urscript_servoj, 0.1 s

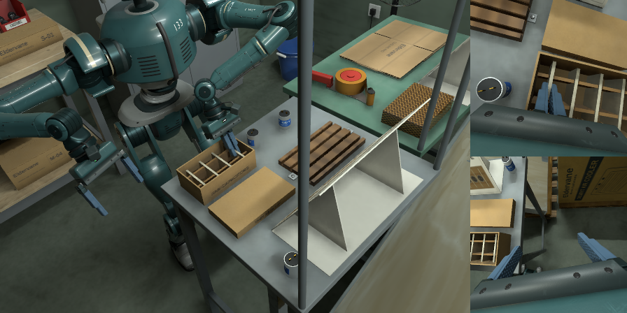R joints 76 86 -67 124 -96 69 21, 435 -334 181, 48 17 -86, 31 -95 -1, 110. L joints 101 13 -117 123 -120 77 123, 384 33 53, 47 5 -88, 11 -99 0, 5. Torso joints 396. Base. Camera 1169 -436 890, -63 37 -69, 59 80 -11
servoj([1.3216, 1.5019, -1.1698, 2.1677, -1.6761, 1.2056, 0.3718]) # right
rq_move(0) # right
servoj([1.7691, 0.2307, -2.0491, 2.1505, -2.0972, 1.3453, 2.1529]) # left
rq_move(244) # left
set_torso([0.396])
set_base([0.000, 0.000, 0.0000])

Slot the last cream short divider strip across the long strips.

servoj([1.7505, 0.2258, -2.0624, 2.1421, -2.1201, 1.3413, 2.1601]) # left
rq_move(255) # left
set_base([0.000, 0.000, 0.0001])
